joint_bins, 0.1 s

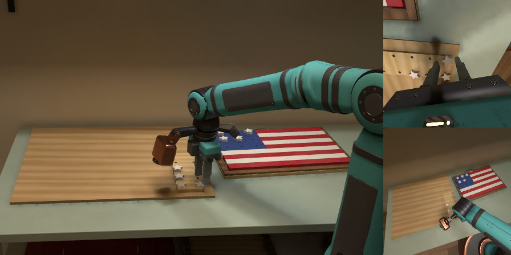R joints -48 -7 123 0 64 -77, 386 363 57, 0 0 -100, -82 -58 0, 38. Camera -910 201 823, 89 14 -43, 17 -98 5

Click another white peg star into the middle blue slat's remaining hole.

128 128 130 128 126 128 88
